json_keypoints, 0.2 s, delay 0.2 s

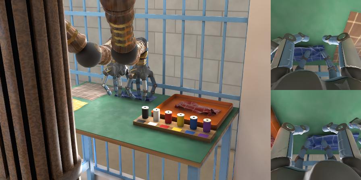R 743 79 20, 0 0 -100, 70 72 0, 70, tips 0 -45 179, 45 0 179, 0 45 179, -45 0 178. L 729 229 20, 1 0 -100, -72 70 -1, 70, tips 0 44 179, 45 0 179, 0 -45 179, -45 0 179. Base. Camera -643 -750 618, 80 50 -33, 52 -85 -2
{"right": {"points": [742.8, 78.9, 140.1, 711.6, 46.5, 20.1, 774.4, 110.8, 20.1], "thumb": [0.0, -44.7, 178.5], "index": [44.8, -0.4, 178.8], "middle": [0.1, 44.8, 179.0], "ring": [-44.9, -0.2, 178.5]}, "left": {"points": [727.8, 229.2, 140.0, 696.7, 260.5, 19.7, 760.9, 197.9, 20.3], "thumb": [0.0, 44.4, 178.8], "index": [45.2, -0.2, 179.3], "middle": [-0.2, -44.8, 178.8], "ring": [-45.5, -0.1, 179.3]}, "base": [0.0, 0.0, 0.000]}

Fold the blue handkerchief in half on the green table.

{"right": {"points": [742.6, 78.8, 137.8, 711.4, 46.2, 17.8, 774.4, 110.7, 17.8], "index": [45.4, 0.4, 178.9], "middle": [0.3, 45.2, 178.8], "ring": [-45.0, -0.2, 178.4]}, "left": {"points": [727.5, 229.4, 137.9, 696.5, 260.7, 17.6, 760.6, 198.1, 18.2], "thumb": [0.0, 45.2, 179.2], "index": [45.0, -0.2, 179.3], "middle": [-0.2, -44.7, 178.8], "ring": [-46.1, 0.1, 179.3]}}
